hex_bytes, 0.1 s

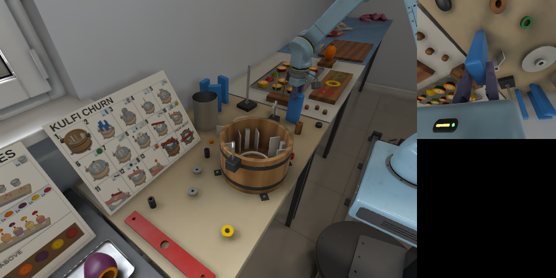R 316 440 802, 0 100 -1, -83 0 -56, 23. Base. Camera 564, -4 62 78, 100 6 0

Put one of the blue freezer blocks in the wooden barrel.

80683B781800803856FFF800800800
